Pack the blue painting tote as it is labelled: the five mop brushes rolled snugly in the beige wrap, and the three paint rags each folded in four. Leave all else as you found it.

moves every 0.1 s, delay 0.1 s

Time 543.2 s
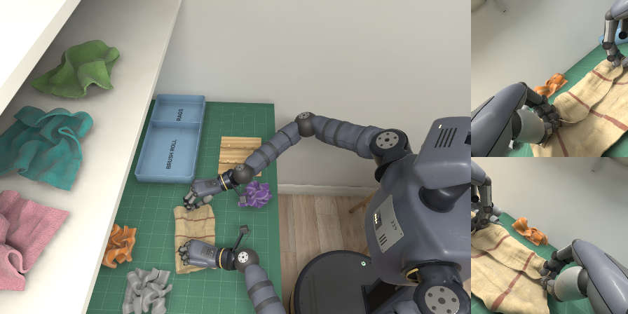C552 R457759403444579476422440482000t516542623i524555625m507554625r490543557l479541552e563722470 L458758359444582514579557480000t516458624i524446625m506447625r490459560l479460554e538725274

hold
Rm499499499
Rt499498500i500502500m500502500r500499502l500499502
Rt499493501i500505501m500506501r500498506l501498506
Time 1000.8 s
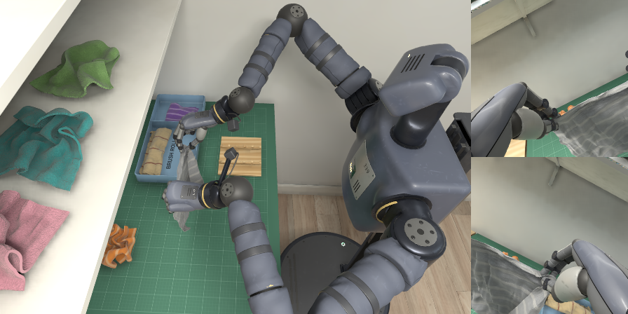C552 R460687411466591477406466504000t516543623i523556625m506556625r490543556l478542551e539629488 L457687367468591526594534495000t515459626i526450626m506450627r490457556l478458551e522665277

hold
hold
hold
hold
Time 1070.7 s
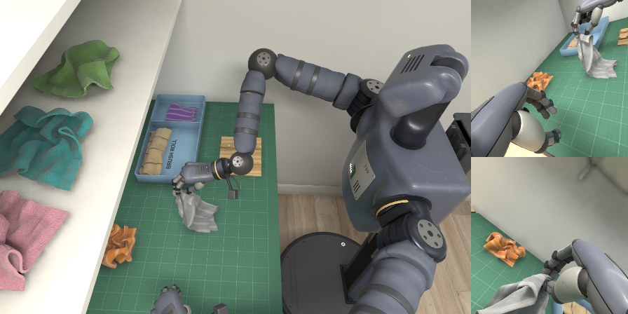C552 R454723396450587498413450496000t515541623i523556625m507557625r490543556l478542551e518653465 L461728314506595532566520427023t515472624i524434625m506434625r490460566l478461560e538650262

R491507501500505499500 L504504517500501500500t501488497i499506499m500506498r500500498l500499498e499508499
R492506501501505499500 L505503518500502500500t500501500i500499500m500501500r500500501l500500501e500507499
R492506501500505499500 L505503518t500490497i499505499m500505498r500500498l500500499e498508500
R492506501500505499500 L504504517501501500500t499505502i501500501m500500501r500500501l500500501e497508501
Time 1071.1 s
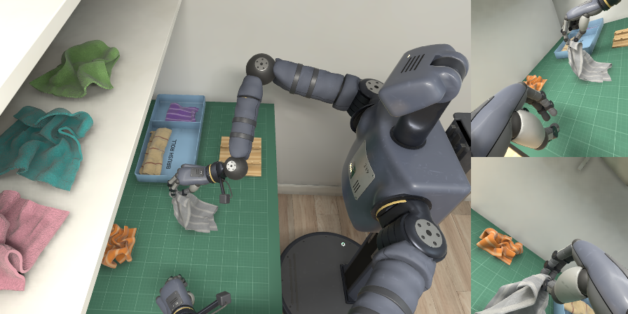C552 R450726397452588501412452503000t515541623i523556625m507557625r490543556l478542551e516655462 L463730322507595532564520426009t516463623i523438624m506439624r490460565l479461558e538653261

R492506501500505499500 L505504517501502500500t500498500i500501500m500501500e497508501
R492506501500505500500 L505504518t501488496i499506498m500506498r500499498l500499498e498506501
R492507501500505500500 L506505518500501501500t500501500i499500500m500499500r500500501l501500501e498506501
R493507501500505499500 L507507519500502501500t500494498i500504499m500503499r500500499l501500499e495508503
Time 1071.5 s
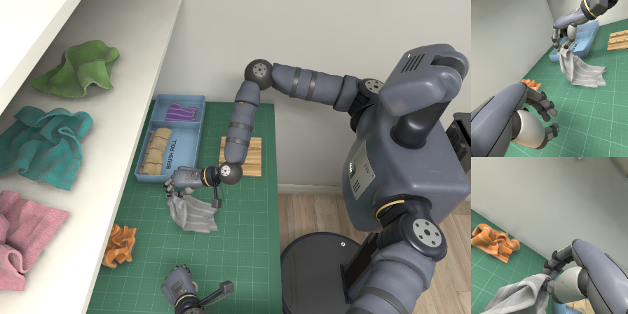C552 R446729397453588505412453509000t515541623i523556625m507557625r490543556l478542551e515658458 L465732330507594532562521424006t516461622i523440624m506441624r490460565l478461559e536656262

R493506501500506499500e498511494 L507508521t499507504i501498502m500499503r500500502l500501502
R493506501500506499500e499515498 L507509521501502501500i501501501m500502502r500500501l500500501
R493507501499505499500e499515497 L508508521501502501500t499504502i501501501m500502501
R493507501500505499500e499514496 L508509521501502501500t500499500i500501500m500501500e497501503
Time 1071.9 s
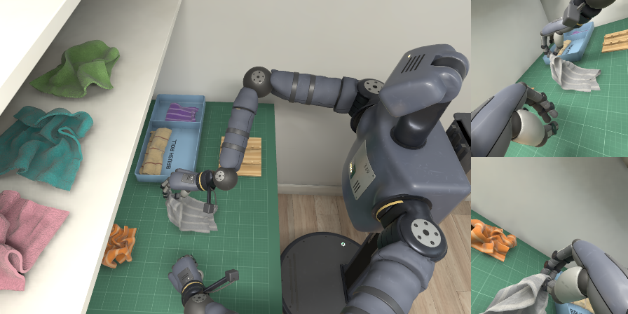C552 R443732398455589509413454517000t515541623i523556625m507557625r490543556l478542551e514662455 L468735338507594532560522423005t515461624i524441625m506442625r490460566l479461559e534659263

R494507501500505499500e499513494 L508509520500502501500t501490497i499504499m500504498r500500498l500500499e493506506
R494507501500505499500e499510493 L507509520500502501500t500497500i500503500m500503500r499500500l501500500e493506506
R494506501500505500500 L507508520501502501500t500497500i500504500m500504500r500500501e492506507
R496504501500503500500 L505505512i500503501m500503501r500500501e496503504
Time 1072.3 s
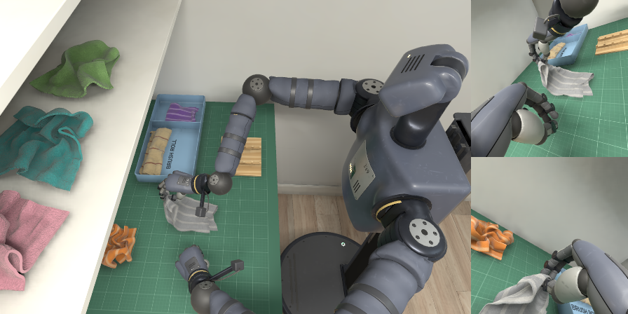C552 R440735398457590512413456523000t515541623i523556625m507557625r490543556l478542551e514668453 L471739347507594533557523421000t515457623i523444625m506446624r490460565l479461559e531661266

Li500504500m500503500
L500500500t500495499i499503499m500503499
Lt502480492i498510496m499510495r500500497l500500498
Lt504467482i496515492m498516490l500500497
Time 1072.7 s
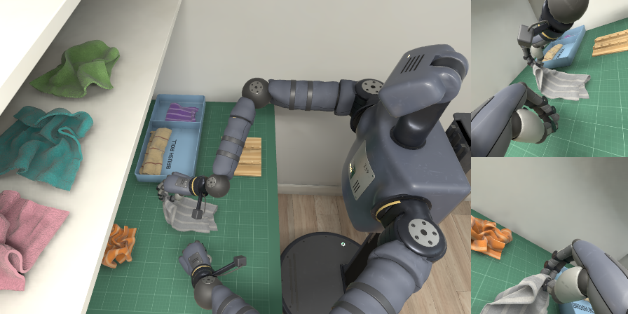C552 R439736398458590513414456526000t515541623i523556625m507557625r490543556l478542551e514669452 L472741350507594533556524421000t515458624i524448625m506448625r490460566l479461560e530662267

R500500500 Lt503476489i497511495m499511494r500500497l501500497
Lt502486494i499507497m500507496r500500497l501500497
Lt500496498i502503499m499501499r500500497
Lt500501500i502500500m499499501r500500497l500500498
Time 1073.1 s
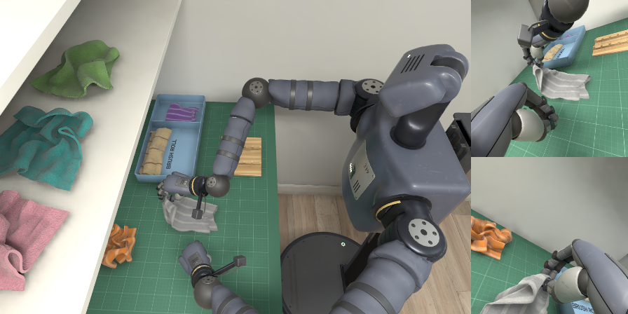C552 R439736399458590513414456526000t515541623i523556625m507557625r490543556l478542551e514669452 L472741350507594533556524421000t515454623i522447625m506450624r490460563l479461557e530662267

Lr500500497l500500498
Lt500500499r500499498l500499498
R500500500500501500500 L500502506500502501500l500499499
R501500500500502500500 L499505516501505503500r500498500l500499500
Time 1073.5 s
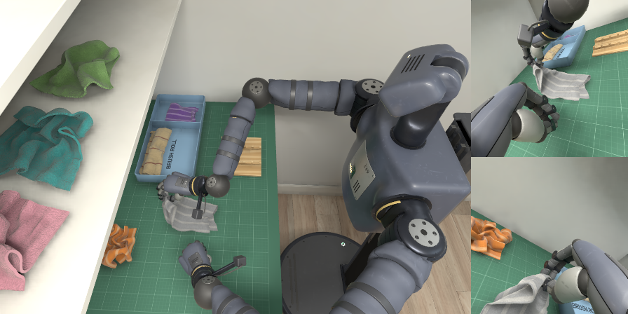C552 R439736398458590513414456526000t515541623i523556625m507557625r490543556l478542551e514669452 L472741350507594533556524421000t516456623i525446625m505449625r490460559l479460554e530662267

R501500500500502501500 L499508522503506504500i499501500r499499501l500500501
R501499501500502501500 L499509524503506503500
R501499501500502501500 L498509523502507503500t499499500m500501499
R502499500500502500500 L498508523502507504500i499502499
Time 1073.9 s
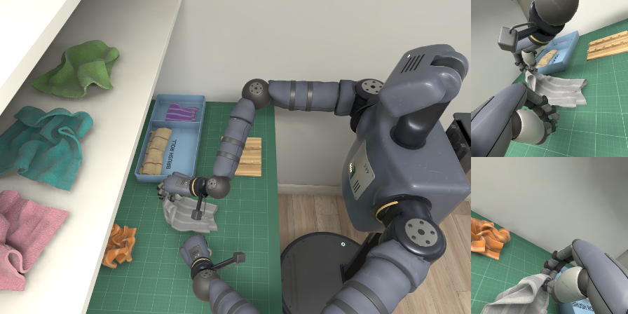C552 R440736399457589514415455528000t515541623i523556625m507557625r490543556l478542551e513669451 L472744359505593536549529417000t516456623i524447626m505449625r490459560l478460554e527668271

R502500500500502500500 L499508523503506504500t499498500
R501500500501502501500 L499508524503506504500
R501500500501503501500 L498509523503507504500m501501500
R501499500 L498509523502507504500
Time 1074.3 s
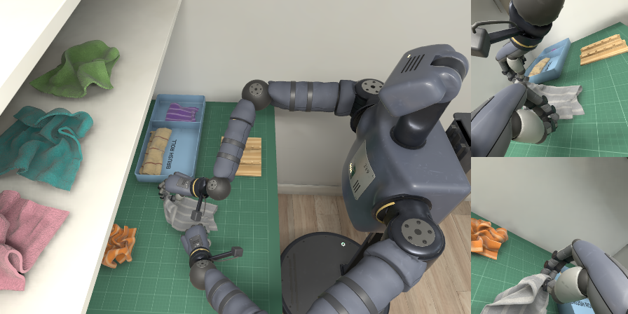C552 R440736399457589516416454530000t515541623i523556625m507557625r490543556l478542551e513670450 L471747369504592538538534414000t515456623i523447625m505449625r490459560l478460554e523675277

R501499500500502501500 L499509523502506503500
R501499501500502501500 L499509523503506503500
R502500501500502501500 L499508519503505503500
R502500500500502501500 L499507514501503502500
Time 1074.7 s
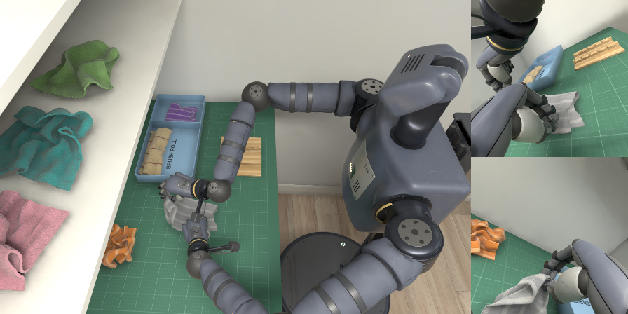C552 R441736399457588517418453533000t515541623i523556625m507557625r490543556l478542551e513670449 L470751379504591541528539412000t515456623i523447625m506449625r490459560l478460554e519683284

R502500500501502501500 L499507509
L500507506m499501499
R501500500 L500506504
R502500500500501501500 L500506504
